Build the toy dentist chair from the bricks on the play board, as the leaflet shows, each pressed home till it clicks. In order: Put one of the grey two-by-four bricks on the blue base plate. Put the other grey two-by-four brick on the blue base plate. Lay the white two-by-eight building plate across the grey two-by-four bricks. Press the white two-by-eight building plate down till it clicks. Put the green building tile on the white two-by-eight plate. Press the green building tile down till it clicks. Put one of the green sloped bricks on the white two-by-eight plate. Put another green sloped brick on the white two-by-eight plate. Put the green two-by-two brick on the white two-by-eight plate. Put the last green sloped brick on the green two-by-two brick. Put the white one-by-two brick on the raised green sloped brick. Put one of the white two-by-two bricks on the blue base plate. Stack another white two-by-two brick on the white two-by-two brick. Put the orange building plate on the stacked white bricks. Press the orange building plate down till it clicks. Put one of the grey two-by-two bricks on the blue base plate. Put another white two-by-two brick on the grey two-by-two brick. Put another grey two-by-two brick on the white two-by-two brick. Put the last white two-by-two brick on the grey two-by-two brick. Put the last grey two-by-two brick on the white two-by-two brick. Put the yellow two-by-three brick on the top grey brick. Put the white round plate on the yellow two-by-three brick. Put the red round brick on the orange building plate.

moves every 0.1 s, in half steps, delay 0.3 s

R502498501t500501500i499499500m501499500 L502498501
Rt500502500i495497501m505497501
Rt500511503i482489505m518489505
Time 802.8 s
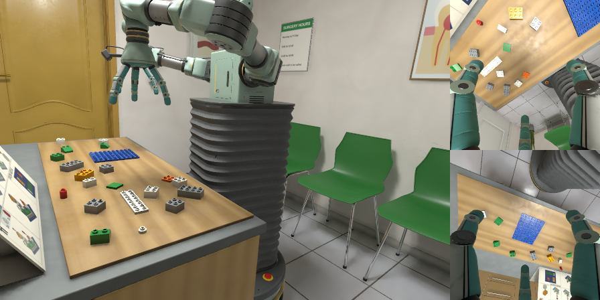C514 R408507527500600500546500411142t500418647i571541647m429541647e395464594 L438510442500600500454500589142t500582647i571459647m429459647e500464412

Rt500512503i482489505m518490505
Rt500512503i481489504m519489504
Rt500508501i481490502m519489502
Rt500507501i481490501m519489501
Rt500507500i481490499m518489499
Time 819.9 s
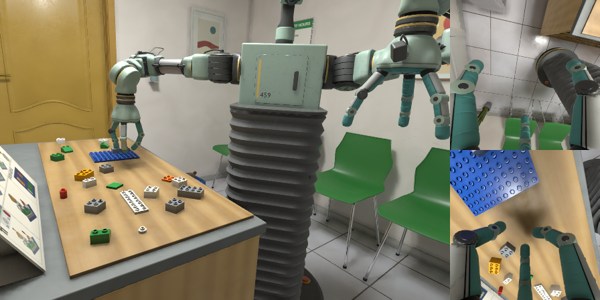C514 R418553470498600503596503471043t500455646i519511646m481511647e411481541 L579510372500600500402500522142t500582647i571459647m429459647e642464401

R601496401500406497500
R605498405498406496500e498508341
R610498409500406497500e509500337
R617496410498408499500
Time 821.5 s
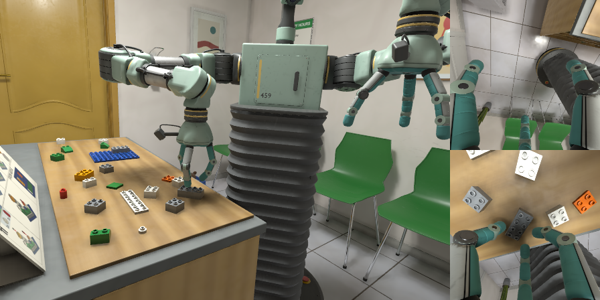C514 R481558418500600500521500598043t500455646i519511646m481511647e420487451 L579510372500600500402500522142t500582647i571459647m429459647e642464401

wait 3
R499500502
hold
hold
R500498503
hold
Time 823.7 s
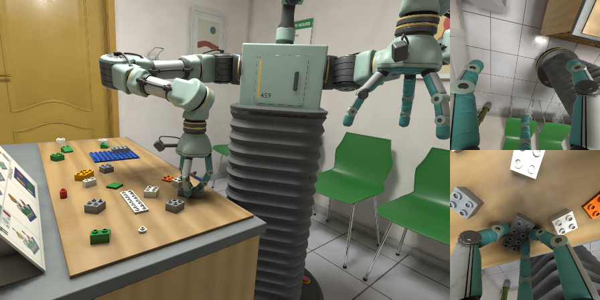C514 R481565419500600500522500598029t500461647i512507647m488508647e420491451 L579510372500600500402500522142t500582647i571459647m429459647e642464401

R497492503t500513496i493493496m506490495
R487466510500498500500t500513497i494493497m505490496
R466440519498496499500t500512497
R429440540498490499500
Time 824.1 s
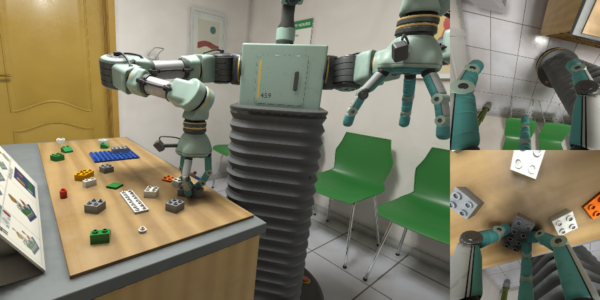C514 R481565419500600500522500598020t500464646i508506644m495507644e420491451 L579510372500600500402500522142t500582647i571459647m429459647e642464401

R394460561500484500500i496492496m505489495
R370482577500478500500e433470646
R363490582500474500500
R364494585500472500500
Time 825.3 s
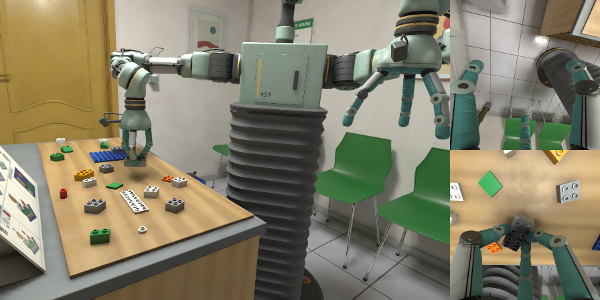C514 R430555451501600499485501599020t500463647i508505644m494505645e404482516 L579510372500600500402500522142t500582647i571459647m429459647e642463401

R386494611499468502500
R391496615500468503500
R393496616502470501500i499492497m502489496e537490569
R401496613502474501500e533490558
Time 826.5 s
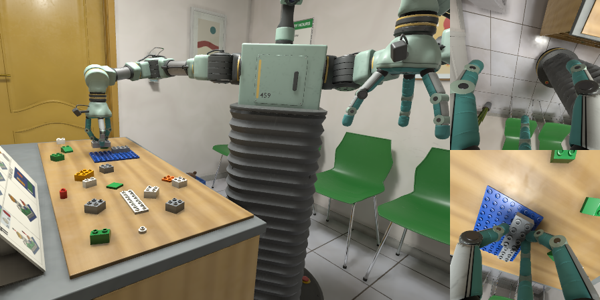C514 R379556502500600499443501582021t500463647i508505644m494505645e420482558 L579510372500600500402500522142t500582647i571459647m429459647e642464401

R503510503
R502506501499500502500
R502502501
R502500501
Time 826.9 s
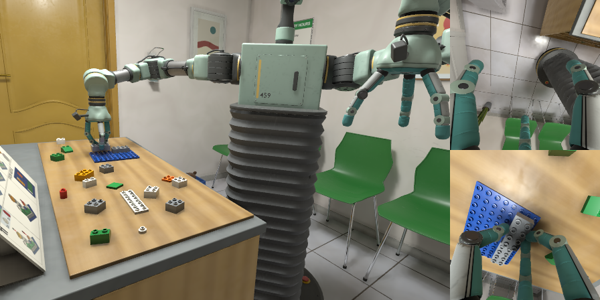C514 R378560503500600499443501582021t500463647i508505644m494505645e420483557 L579510372500600500402500522142t500582647i571459647m429459647e642464401

hold
hold
hold
hold
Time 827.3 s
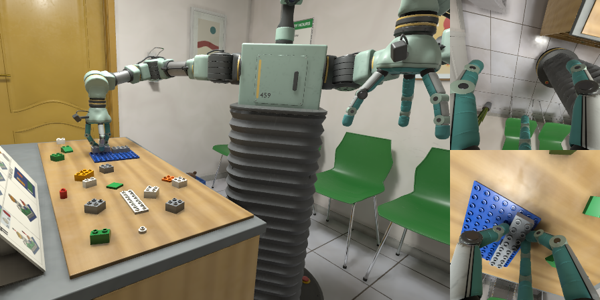C514 R378561503500600499443501582021t500463647i508505644m494505645e420483557 L579510372500600500402500522142t500582647i571459647m429459647e642464401

hold
R504496501
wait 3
R509498508495504496500
R516500513494506492500
R516502513
hold
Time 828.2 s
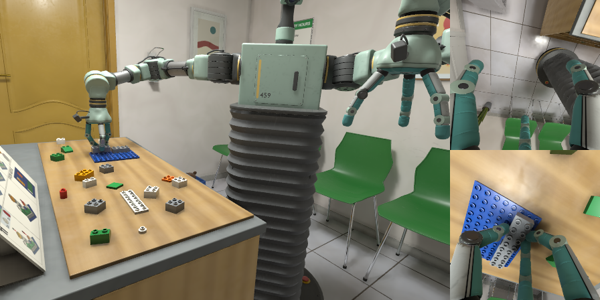C514 R379561503500600499443501582021t500463647i508505644m494505645e420483557 L579510372500600500402500522142t500582647i571459647m429459647e642464401

R504502501
R503502500
R502502501
R502502501
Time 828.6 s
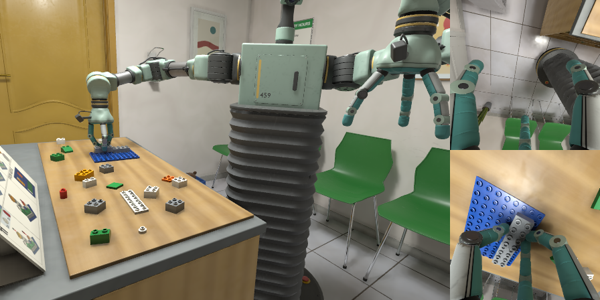C514 R381562504503600496445505583021t500463647i508505644m494505645e422484559 L579510372500600500402500522142t500582647i571459647m429459647e642464401

R502502501
R502502501
hold
hold
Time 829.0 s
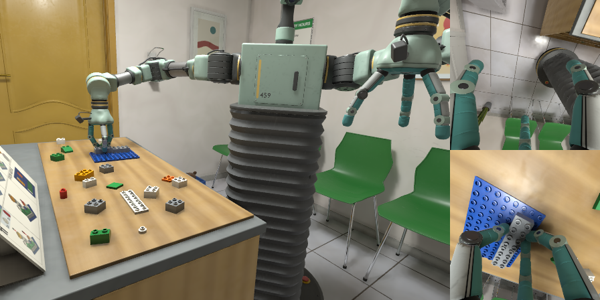C514 R381563504503600496445505583021t500463647i508505644m494505645e422484559 L579510372500600500402500522142t500582647i571459647m429459647e642464401

hold
R502500501t500525490i491487492m510485490
R502502501t500535484i481482482m520479480
R503506503t500536483i480482481m521479479
R502510504t500534485e502510501
R501516506t500532486i481481482m520478480e498514496
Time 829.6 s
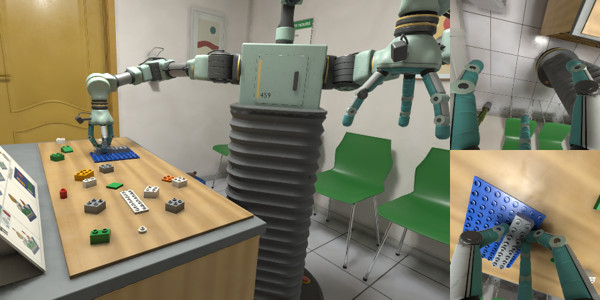C514 R381563504503600496445505583020t500463646i508505644m494505645e421484559 L579510372500600500402500522142t500582647i571459647m429459647e642464401

R499520507
R499526507i482480483m518477480
R498532509t500531488i475484477m526482475
hold
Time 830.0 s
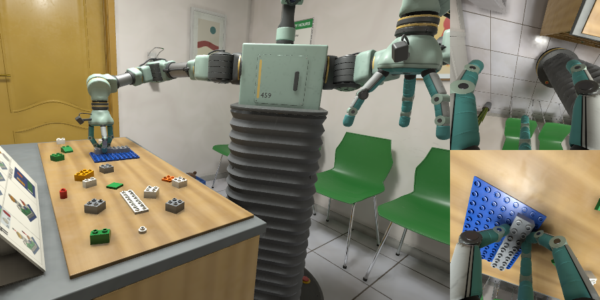C514 R381563504503600495445506583018t500464646i506505643m495505644e422485559 L579510372500600500402500522142t500582647i571459647m429459647e642464401

R499524507t500531488i475484478
R501508506i476484479
R502494504
R502492501
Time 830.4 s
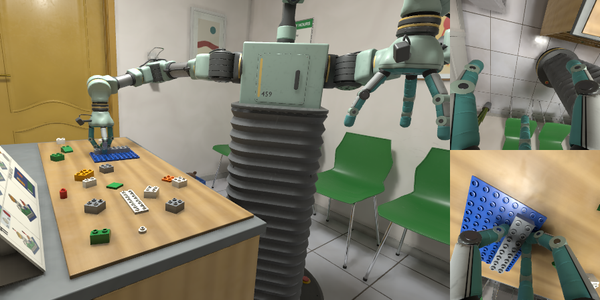C514 R381565504503600495445506583018t500464646i506505642m496505643e422486559 L580510372500600500402500522142t500582647i571459647m429459647e642463401

hold
hold
R503494503
hold
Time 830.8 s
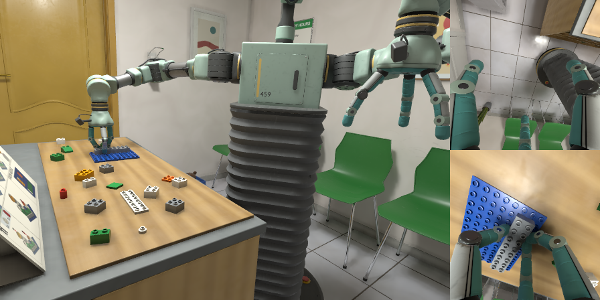C514 R381564504504600496445506583018t500464645i506506643m496506644e422485559 L579510372500600500402500522142t500582647i571459647m429459647e642463401

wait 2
Rt500489500i510503503m492501501
Rt500482499i512504503m489503502
Rt500480499i513505503m488503502
Rt500487499m487504502
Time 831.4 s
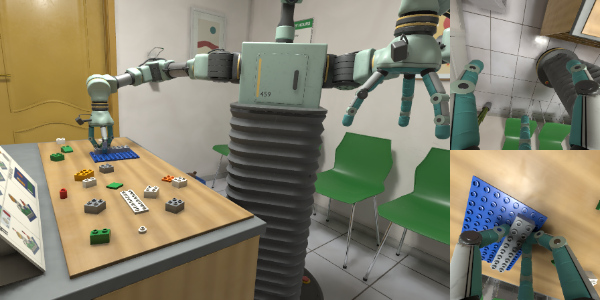C514 R381564504503600496445505583018t500465646i506506643m496506644e422485559 L579510372500600500402500522142t500582647i571459647m429459647e642463401

Rt500503500i509505502m490505502
Rt500509501i504502501m495503501
Rt500509502i502501501
Rt500505501m498502501
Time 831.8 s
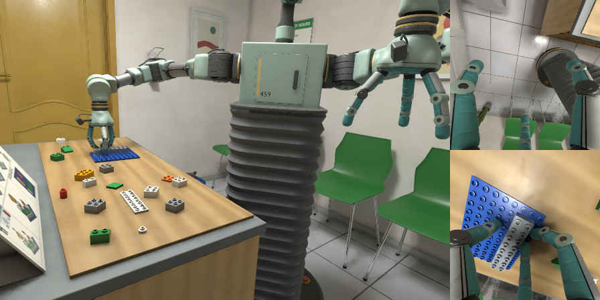C514 R381564504503600496445505583045t500446645i517510646m485509645e422485559 L579510372500600500402500522142t500582647i571459647m429459647e642463401

Ri502500502m498502502
Rm498503502
Ri503501501m498503502
Ri504501501
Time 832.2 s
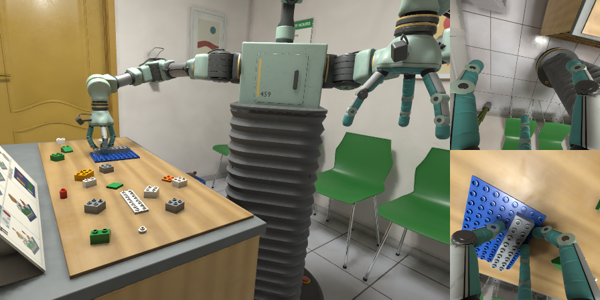C514 R381564504503600496445505583044t500455646i519511646m480511646e422485559 L579510372500600500402500522142t500582647i571459647m429459647e642463401

hold
R502496501
R502472501505500504500
R502448501508500506500e500480503
R503448500i498500499m501498499
hold
R504486501502500501500
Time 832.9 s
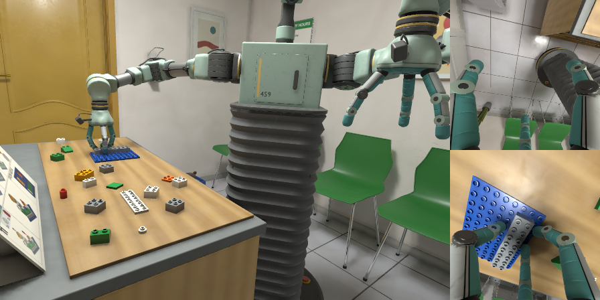C514 R381563504503600497445504583047t500455646i522512648m479513648e421484559 L579510372500600500402500522142t500582647i571459647m429459647e642463401

hold
R502498501
Rt500499501
Rt500494502i507504502m493504502
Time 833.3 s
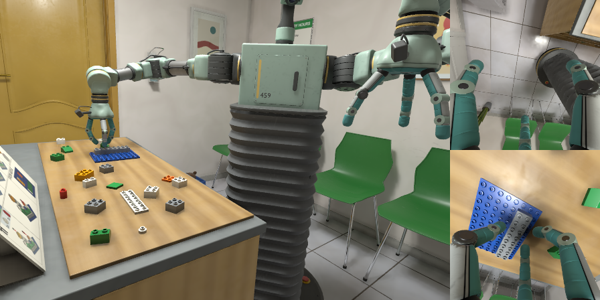C514 R381557504500600500445500584045t500455646i520512647m480512647e422482559 L579510372500600500402500522142t500582647i571459647m429459647e642464401

Rt500482503i524513505m478513504
Rt500472502i537521504m460523503
Rt500470499i538522500m459524499
Ri528516496m471517496
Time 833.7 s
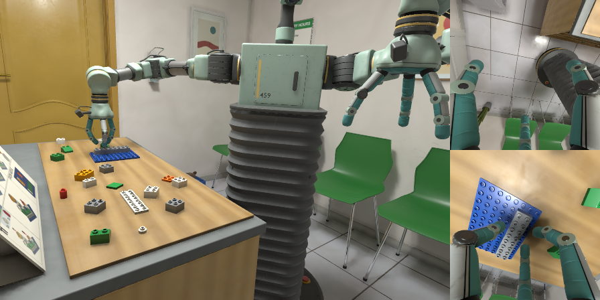C514 R381557504500600500445500584047t500454647i521512647m479512647e422482559 L579510372500600500402500522142t500582647i571459647m429459647e642464401

Ri519511495m483510495
Rt500496499
Rt500498499
R504494498t500505499i498499499m502499499
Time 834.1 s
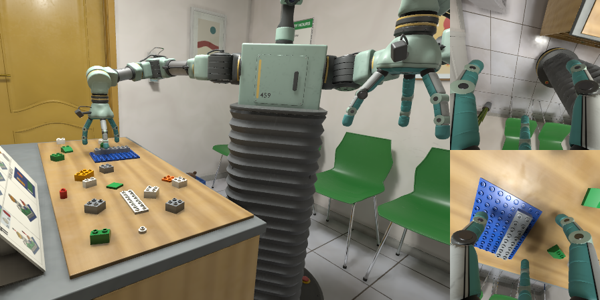C514 R381557504500600500445500584131t500421648i561535650m437536650e422482559 L579510372500600500402500522142t500582647i571459647m429459647e642464401

R515476481500504500500t500513499i490494499m510495499
R531460458500510500500t500513500m510494500
R555460423500522500500t500510500i491495499m509494500
R573476394500532500500t500506500i491495500m510494500e468510451 Le498502499
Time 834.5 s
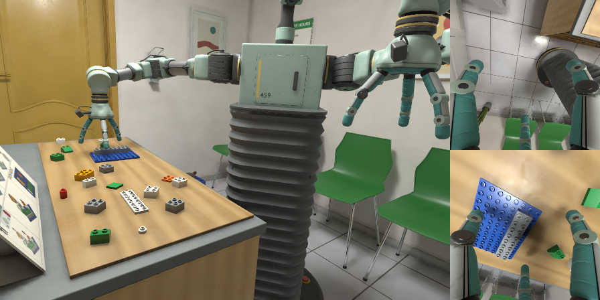C514 R381557504500600500445500584142t500419647i570540647m430540647e422482559 L579510372500600500402500522142t500582647i571459647m429459647e642464401

R584490378500542500500t500505500i490494500m510494500e457520432
R586496372500550500500t500505500i490494500m510495500e453524418
R588496373500556500500t500506500i490494500m510494500
R588496373500562500500t500507500i490494500m510494500
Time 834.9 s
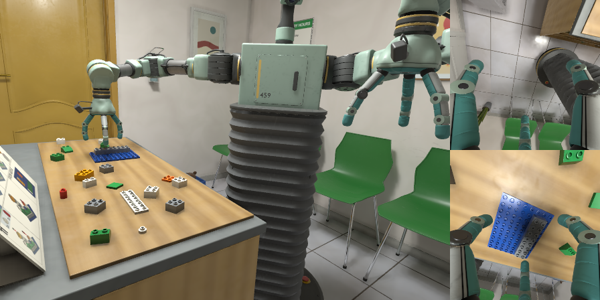C514 R388551493500600500454500589117t500434647i558533647m442533647e419481555 L579510372500600500402500522142t500582647i571459647m429459647e642464401

R589496374499566502500t500508500i490494500m510494500
R589496374500568500500t500508500i490494496m510494496
R588496373497570500500t500509500i490494492m510494492
R587496375498570499500t500508500i491495491m509495491
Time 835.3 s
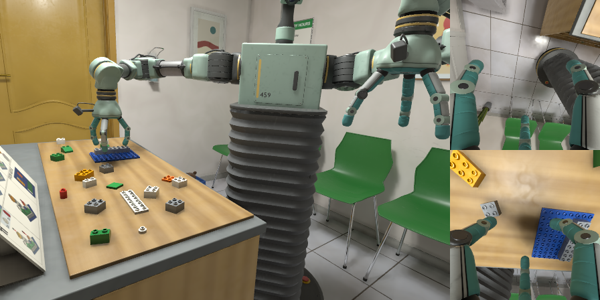C514 R403551470500600500484500599093t500440647i546526647m455526647e410484540 L579510372500600500402500522142t500582647i571459647m429459647e642464401

R587498375498570499500t500510497i495498494m504498494
R587498375500568500500t500512492i497498495m503498495
R588498373500564500500t500512490
R589496374499560502500t500505495i499499498e522494340
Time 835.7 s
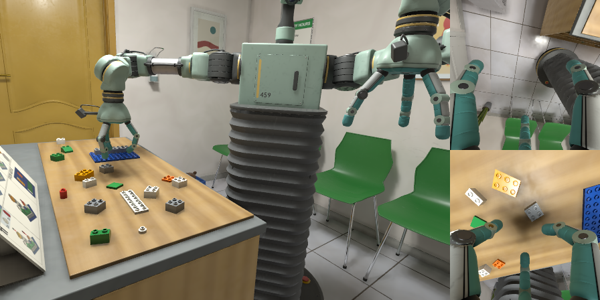C514 R417551448500600500525500597067t500451647i533519640m467519640e404482517 L579510372500600500402500522142t500582647i571459647m429459647e642464401

R589496374497556500500t500503495e533496342
R585498376497552500500t500502499i498499499m502499499
R578516388498542499500t500505500i492496496m508496496
R564534408500532500500t500501500i500501500m500501500
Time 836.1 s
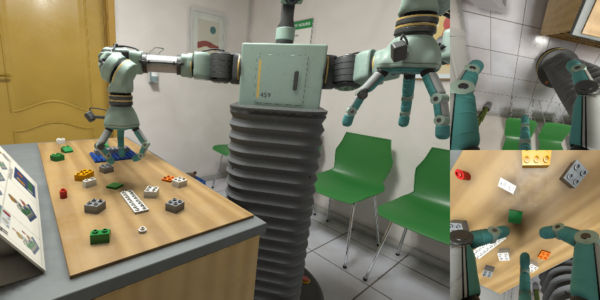C514 R432551426500600501559499580053t500464638i530517635m470517635e404481489 L579510372500600500402500522142t500582647i571459647m429459647e642464401

R542550442500520500500t500500498i502501501
R522552469
R508542491m498501501
R502526501
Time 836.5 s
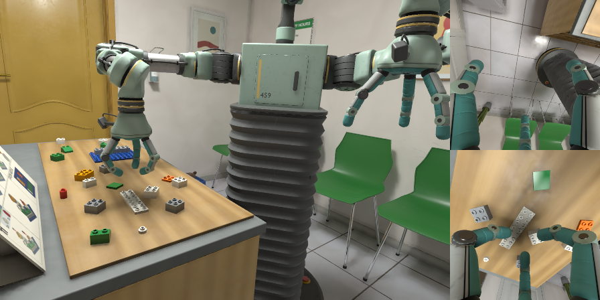C514 R446554405500600501579500562044t500467637i525515633m475515633e411482466 L579510372500600500402500522142t500582647i571459647m429459647e642464401

R500512503
hold
R502500501
hold
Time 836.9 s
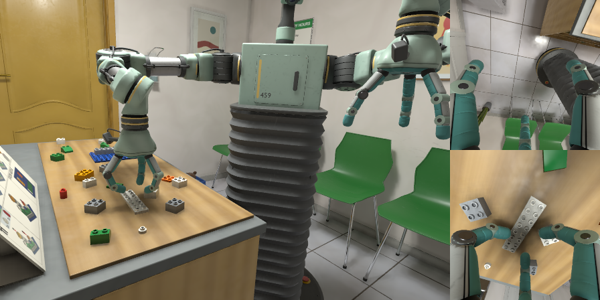C514 R448562401500600501581500558051t500466635i529517635m471517635e414487461 L579510372500600500402500522142t500582647i571459647m429459647e642464401

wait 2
R500504503
R500512503
R502522501
R502530501
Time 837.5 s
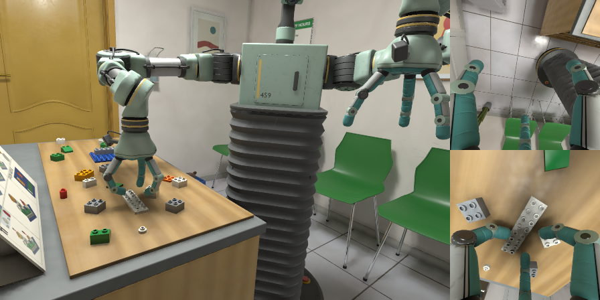C514 R448563401500600500581500558051t500466635i529517635m471517635e414487461 L579510372500600500402500522142t500582647i571459647m429459647e642464401

R502528501
R500522503
R500512503
hold
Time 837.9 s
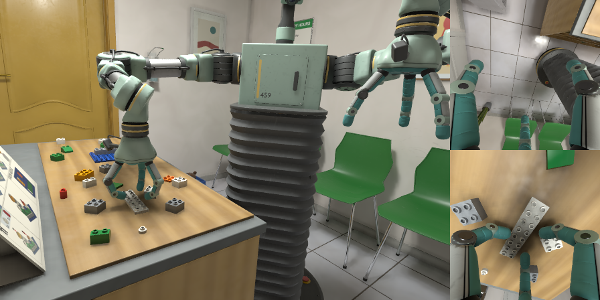C514 R449566401500600500581500558051t500466635i529517635m471517635e414489460 L579510372500600500402500522142t500582647i571459647m429459647e642464401

hold
hold
hold
Rm499500500
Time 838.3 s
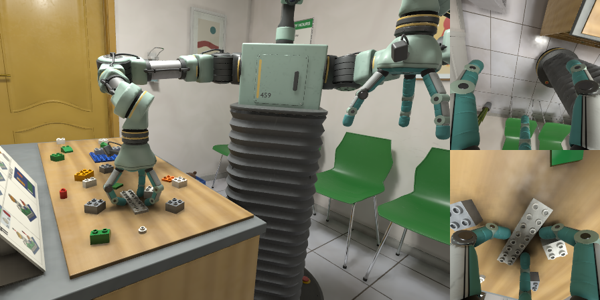C514 R448569401500600500581500558051t500466635i529517635m471517635e415491460 L579510372500600500402500522142t500582647i571459647m429459647e642464401

R499500502
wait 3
Rt500505498i496498498m504497498
hold
hold
Rt500499500i498498499m503499499
Rt500496501i495497499m505497499
hold
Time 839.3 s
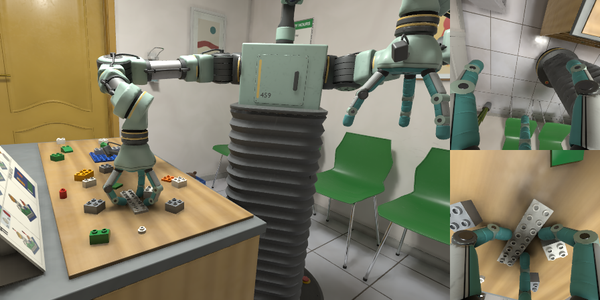C514 R448570401500600500581500558045t500470633i527516634m473515633e415491460 L579510372500600500402500522142t500582647i571459647m429459647e642464401

Ri495497500m504497500
Ri496497500m504498500
Ri496497500m504498500
Ri496497500m504498500
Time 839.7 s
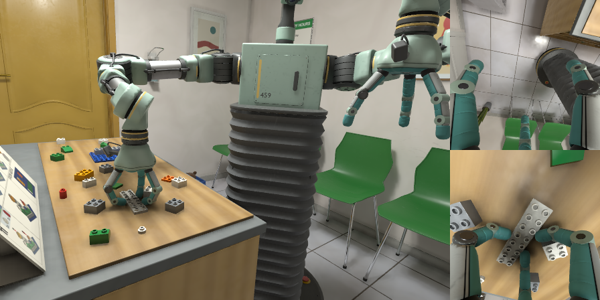C514 R448570401500600500581500558040t500467634i522513632m478513632e415491460 L579510372500600500402500522142t500582647i571459647m429459647e642464401

Ri496497500m504497500
Ri498499500m504497500
Ri500500499m504497500
Rm505497500
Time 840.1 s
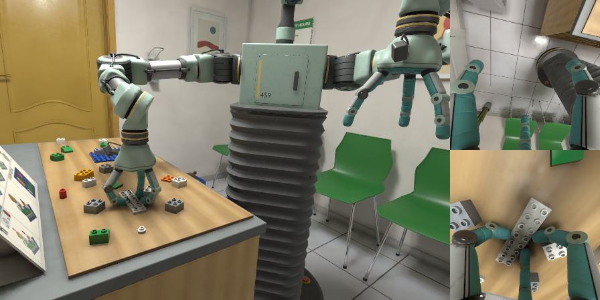C514 R448570401500600500581500558035t500466634i518511633m482511633e415491460 L579510372500600500402500522142t500582647i571459647m429459647e642464401

hold
R500498503i501500500m505496499
Rm505495499
Rm505495499
Rm505495499
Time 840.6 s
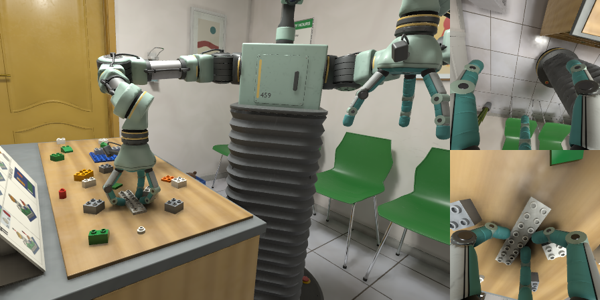C514 R448570401500600500581500558032t500466634i518511632m486510634e415491460 L579510372500600500402500522142t500582647i571459647m429459647e642464401

Rm506495498
Rm506495498
Rm506494498
Rm506494498
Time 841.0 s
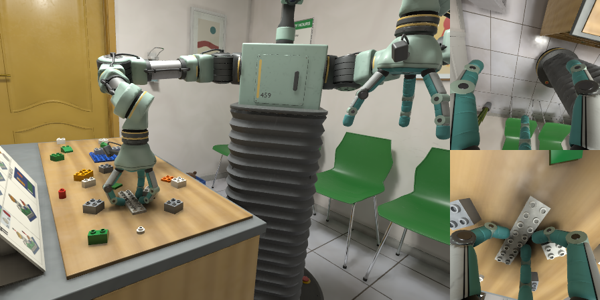C514 R448570401500600500581500558031t500465635i518510632m489508635e415491460 L579510372500600500402500522142t500582647i571459647m429459647e642464401

Rt500505498i497499499m503495496
Rt500507498i495497498m504494494
hold
hold
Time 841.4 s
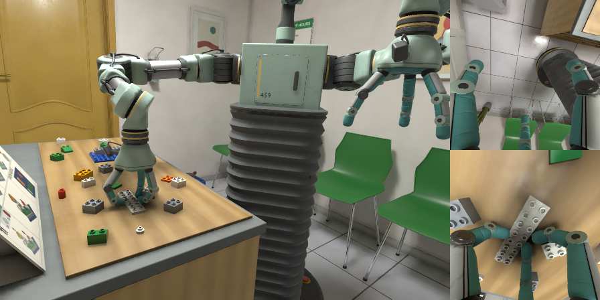C514 R448570401500600500581500558029t500464635i518510632m493507635e415491460 L579510372500600500402500522142t500582647i571459647m429459647e642464401

Ri499499499
hold
hold
R502494501
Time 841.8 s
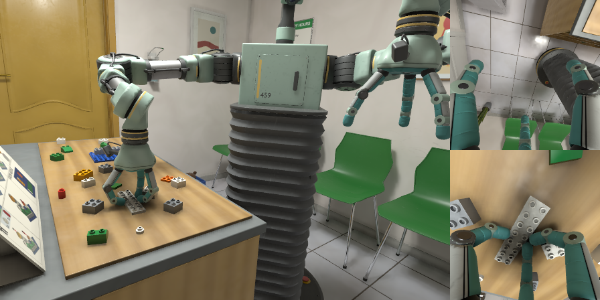C514 R448570401500600500581500558025t500465634i514509631m494508633e415491460 L579510372500600500402500522142t500582647i571459647m429459647e642464401

R500486503
R500474503
R501462506
R496440512498498499500
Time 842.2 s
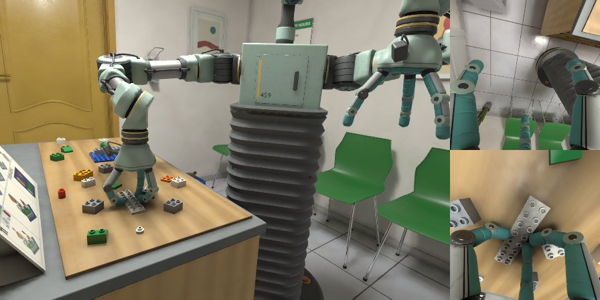C514 R448569401500600500581500558024t500466634i514509631m494508633e415491460 L579510372500600500402500522142t500582647i571459647m429459647e642464401

R487428528500494500500
R464434566500482500500
R442454603500470500500
R425478630500456500500
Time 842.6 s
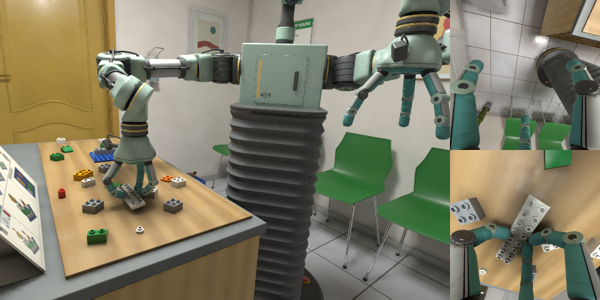C514 R448564402500600500581500558023t500466635i514508630m495507632e414488462 L579510372500600500402500522142t500582647i571459647m429459647e642464401

R420490639500448500500
R421496642502440501500
R422498643502436501500
R424498641503430500500
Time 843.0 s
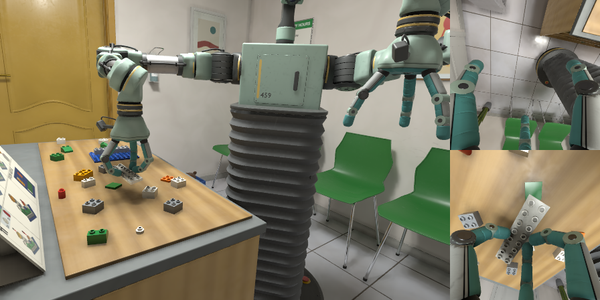C514 R440555416500600500571500570023t500466635i514508630m495507632e407483478 L579510372500600500402500522142t500582647i571459647m429459647e642464401

R422498640503428500500
R422498640502426501500
R422498640500424500500e535510657
R421498642500424500500e544508649
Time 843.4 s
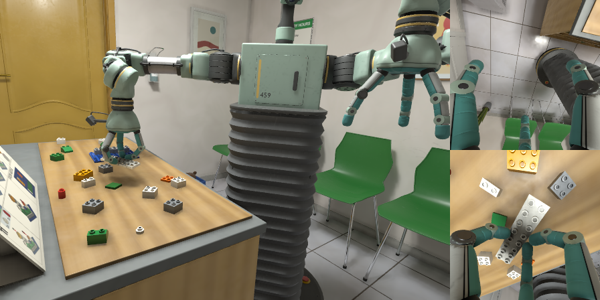C514 R426555441500600500541500591023t500466635i514508630m495507632e403482506 L579510372500600500402500522142t500582647i571459647m429459647e642464401

R422498640501426498500e549500633
R422498640502432501500e553488618
R423496639502436501500e557482608
R426496636502442501500e555480594
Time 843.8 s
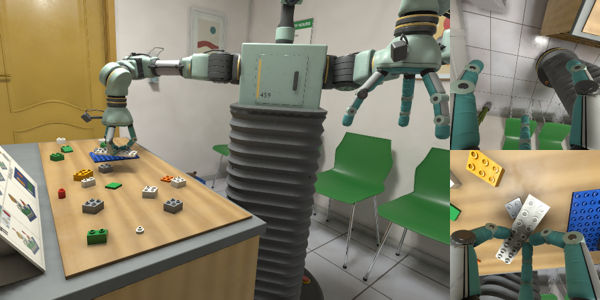C514 R412555465500600500498500600023t500466635i514508630m495507632e408484535 L579510372500600500402500522142t500582647i571459647m429459647e642464401

R431496627502450501500
R443498605502462501500
R456500580502474501500
R471504554500484500500
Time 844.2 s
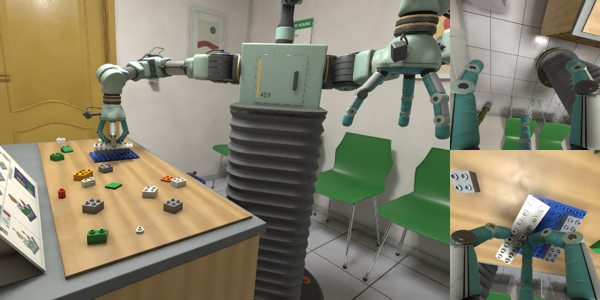C514 R398555489500600500460500592023t500466635i514508630m495507632e419482555 L579510372500600500402500522142t500582647i571459647m429459647e642464401

R482508535500492500500
R492512519
R498514509
R500512503
